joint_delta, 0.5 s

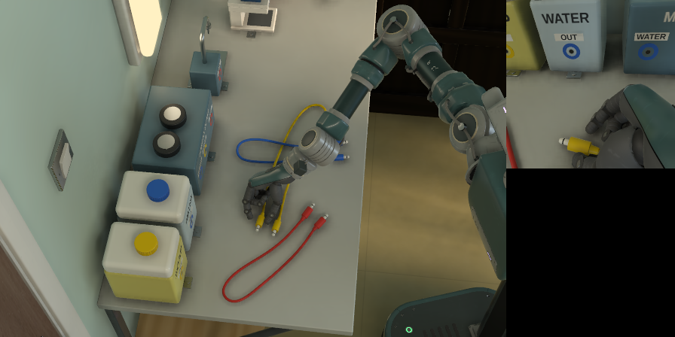R joints 39 81 -69 118 -163 29 -60, 509 -262 14, 32 56 -77, 87 -49 1, 14, tips 16 26 124, 15 67 125, 6 44 74, -10 40 66, -21 39 60. Torso joints 632. Base. Camera 651 680 1736, -8 -53 -85, -98 21 -4

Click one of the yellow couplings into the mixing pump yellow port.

R498499500500496501503489t498507500i500493500m500500500r500500500l500500500 B500500500
